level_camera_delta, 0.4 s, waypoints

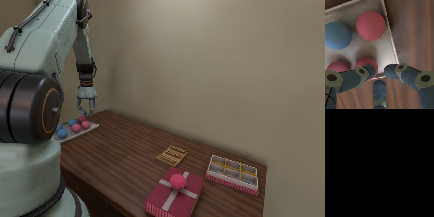R -371 354 864, -1 100 1, 97 1 25, 14, tips 0 -15 146, 13 8 146, -13 7 147. Base. Camera 435, 2 33 94, 100 -7 0

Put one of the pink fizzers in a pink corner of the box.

R493505473500518500530t500485501i513507501m487508500 B500500500
